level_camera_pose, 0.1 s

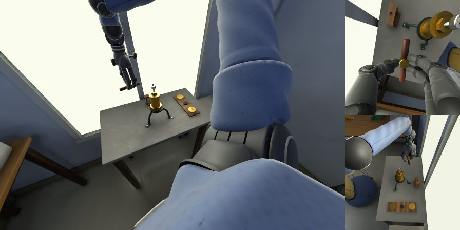R -253 351 596, -1 100 0, 64 1 -76, 15, tips 0 -18 176, 15 20 178, -15 19 178. Base. Camera 608, 0 71 70, 100 0 0
R437588399499600500564501424015t500500500i500500500m500500500 B500500500

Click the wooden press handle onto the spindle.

R445580398500600500564500424000t500511496i500492497m500491497
